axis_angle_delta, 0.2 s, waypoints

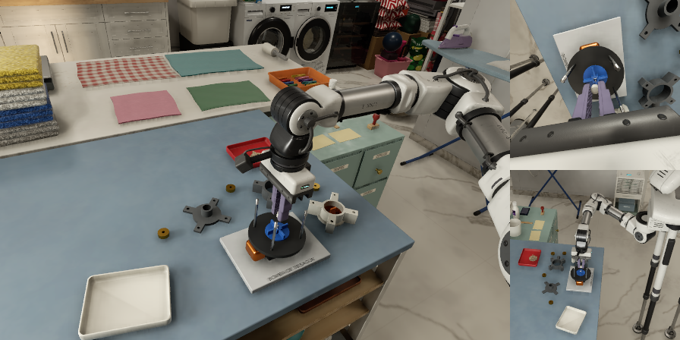R 584 183 121, 0 0 -100, 100 5 0, 12. Base. Camera 189 476 582, 70 -40 -60, -45 -89 7

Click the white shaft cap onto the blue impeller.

position: 0.0 0.0 -0.7; gripper: 0.0
base: 0.0 0.0 0.0
